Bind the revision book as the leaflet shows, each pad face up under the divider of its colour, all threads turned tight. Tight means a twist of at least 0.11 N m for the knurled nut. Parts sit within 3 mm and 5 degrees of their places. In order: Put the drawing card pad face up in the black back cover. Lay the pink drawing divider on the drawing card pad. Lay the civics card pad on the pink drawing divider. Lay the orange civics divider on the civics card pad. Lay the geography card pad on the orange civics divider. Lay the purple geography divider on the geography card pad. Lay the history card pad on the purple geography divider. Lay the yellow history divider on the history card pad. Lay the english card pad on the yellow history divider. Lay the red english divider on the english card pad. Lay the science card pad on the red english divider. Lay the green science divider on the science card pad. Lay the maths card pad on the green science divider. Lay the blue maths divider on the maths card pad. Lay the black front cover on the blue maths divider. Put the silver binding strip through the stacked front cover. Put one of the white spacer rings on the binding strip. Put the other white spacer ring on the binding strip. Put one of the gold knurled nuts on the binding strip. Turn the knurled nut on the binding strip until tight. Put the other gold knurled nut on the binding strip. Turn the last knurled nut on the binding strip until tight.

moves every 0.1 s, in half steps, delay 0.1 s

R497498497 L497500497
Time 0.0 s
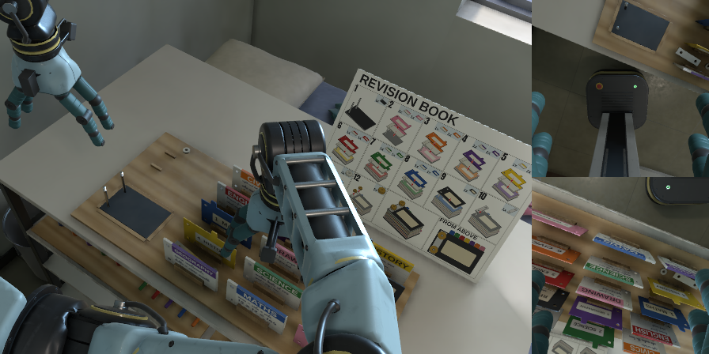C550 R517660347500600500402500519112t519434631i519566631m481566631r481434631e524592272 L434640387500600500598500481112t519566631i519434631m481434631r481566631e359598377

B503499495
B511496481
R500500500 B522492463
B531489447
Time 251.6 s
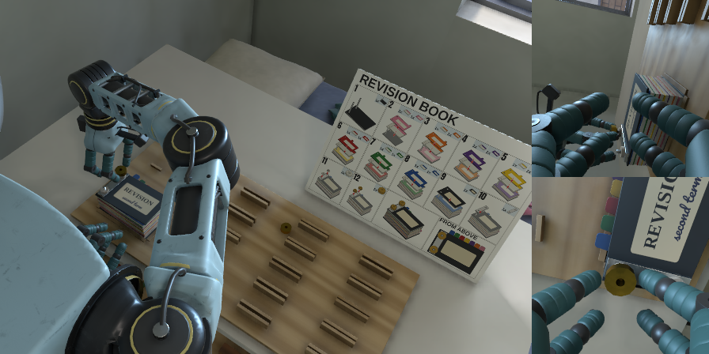C550 R438702419500600499470499405025t519479631i519521631m481520631r481480631e490631365 L447699373552510585510598482017t519517631i519484631m481484631r481516631e360691374

Rt500504500i500495500m500495500r500505500
Rt500504500i500498500
Rt500500501m500499499r500502499
Rt500508497i500485494m500487494r500514494
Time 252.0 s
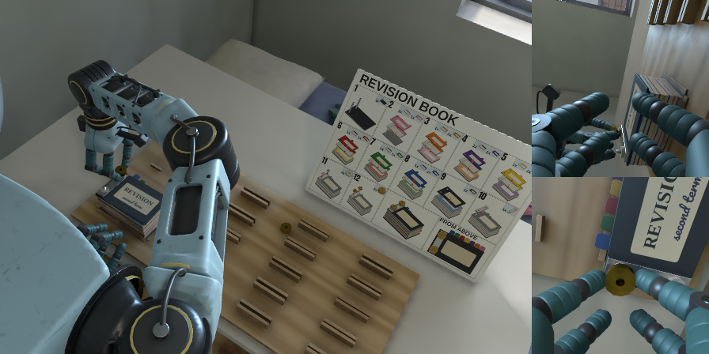C550 R438702419500600499470499405020t519482631i519518632m481515631r481485631e490631365 L447699373552510585510598482017t519517631i519484631m481484631r481516631e360691374

Rt500516492i500473486m500476487r500524487
R503498497501504501500t500519491i500470484m500475486r500525486
R503498500501524501500i500472486m500483491r500517491
R504496504500552500500t500517493m500484492r500516492
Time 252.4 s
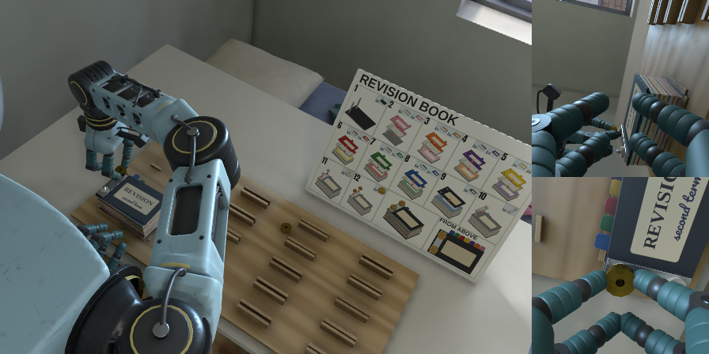C550 R438703419500600500469500405016t519484630i519516631m481506626r481495627e490631365 L447699373552510585510598482017t519517631i519484631m481484631r481516631e360691374

R509498508500588500500i500473487
R514498511500618500500t500516493e496496502
R519498509501636499500t500516494i500474488m500485492r500515492e499492501
R521498507499644499500e501490501
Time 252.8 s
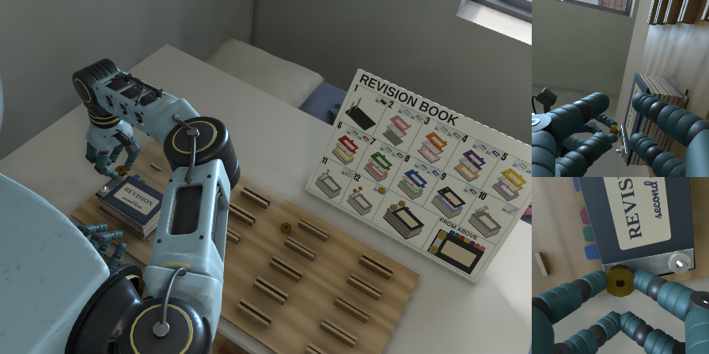C550 R440703421499600500424499435016t518484630i519516631m481506627r481495627e490631365 L447699373552510585510598482017t519517631i519484631m481484631r481516631e360691374

R524498504500644500500t500515494i500475489m500487493r500513493e508490500
R525498499500644500500t500514494i500476489
R524498492500644500500t501513495i500477490m500488494r500512494
R522498488500646500500m500489495r500511494e521488498
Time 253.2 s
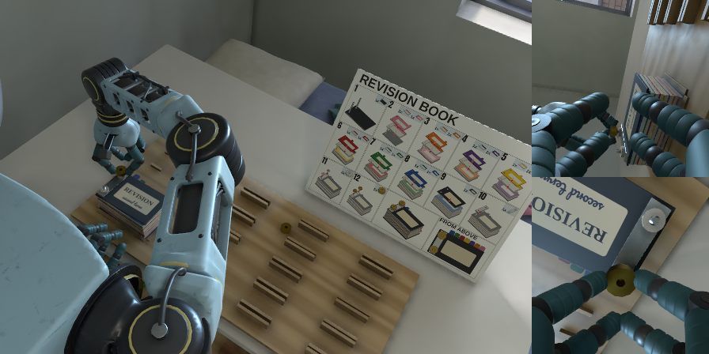C550 R443703422500600500401500516016t518484630i519517631m481506627r481495628e492629365 L447699373552510585510598482017t519517631i519484631m481484631r481516631e360691374

R521498484500646500500i500478490e521482498
R516498480499644499500t500512496m500490495r500510495e517480497
R514498477500644500500i500479491e517478497
R508498474500644500500e513480498
